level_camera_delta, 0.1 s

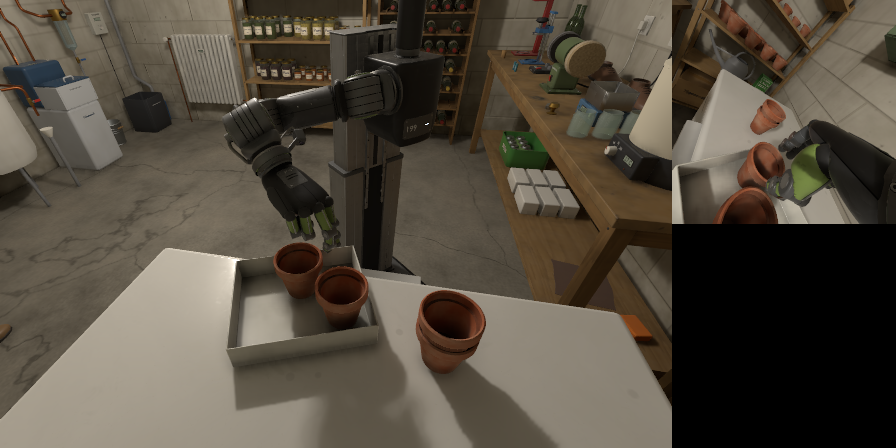R -36 344 419, 15 98 -16, 65 -22 -73, 40, tips 16 22 113, 25 78 114, 7 78 114, -12 47 63, -26 44 58. Camera 496, -2 61 80, 100 3 0

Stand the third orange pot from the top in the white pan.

R546500473499505499501t500500500i500500500m500500500r500500499l500500500
